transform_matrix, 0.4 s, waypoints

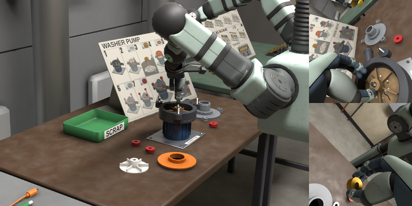R 426 -248 177, -1 -1 -100, -100 8 1, 19, tips 13 23 104, 20 54 105, 6 56 105, -9 36 46. L 429 9 135, -1 -1 -100, -47 88 0, 31, tips 13 -18 104, 20 -61 105, 5 -61 105, -8 -34 55. Base. Camera -331 1405 643, 49 -81 -32, -85 -53 3
right matrix: -0.077 -0.997 -0.007 0.426 -0.997 0.077 -0.012 -0.248 0.013 0.006 -1.000 0.177; gripper: 0.019; thumb: 0.013 0.023 0.104; index: 0.020 0.054 0.105; middle: 0.006 0.056 0.105; ring: -0.009 0.036 0.046
left matrix: -0.882 -0.472 -0.009 0.429 -0.472 0.882 -0.007 0.009 0.011 -0.002 -1.000 0.135; gripper: 0.031; thumb: 0.013 -0.018 0.104; index: 0.020 -0.061 0.105; middle: 0.005 -0.061 0.105; ring: -0.008 -0.034 0.055
base: 0.000 0.000 0.000

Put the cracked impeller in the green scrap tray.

right matrix: -0.077 -0.997 -0.007 0.426 -0.997 0.077 -0.013 -0.247 0.013 0.006 -1.000 0.178; gripper: 0.005; thumb: 0.014 0.036 0.101; index: 0.019 0.050 0.103; middle: 0.005 0.050 0.103; ring: -0.009 0.037 0.046
left matrix: -0.882 -0.472 -0.009 0.428 -0.472 0.882 -0.007 0.010 0.011 -0.002 -1.000 0.122; thumb: 0.013 -0.017 0.105; index: 0.020 -0.060 0.105; ring: -0.008 -0.034 0.056
